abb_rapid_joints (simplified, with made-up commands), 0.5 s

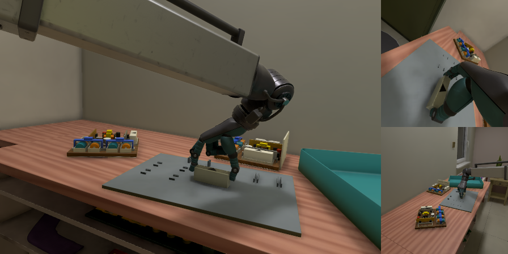R joints 52 78 300 31 -98 -121, 549 -489 41, -1 0 -100, 36 93 0, 83, tips 15 -1 122, 24 98 121, 6 96 123, -9 30 73, -16 31 63. Torso joints 703. Base. Camera -6 -466 244, 98 7 -18, 8 -99 6
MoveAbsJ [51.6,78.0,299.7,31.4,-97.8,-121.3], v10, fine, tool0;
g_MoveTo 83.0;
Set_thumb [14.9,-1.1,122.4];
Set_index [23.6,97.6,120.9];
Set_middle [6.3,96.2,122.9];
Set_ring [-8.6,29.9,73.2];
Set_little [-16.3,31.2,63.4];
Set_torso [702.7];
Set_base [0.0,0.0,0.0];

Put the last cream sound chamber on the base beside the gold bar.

MoveAbsJ [49.3,81.8,271.1,33.2,-97.5,-114.0], v300, fine, tool0;
g_MoveTo 68.2;
Set_thumb [15.8,16.8,122.4];
Set_index [22.8,87.8,122.8];
Set_middle [6.3,88.6,123.0];
Set_ring [-8.4,28.4,65.9];
Set_little [-16.2,30.1,58.4];
Set_base [0.0,-0.1,0.0];
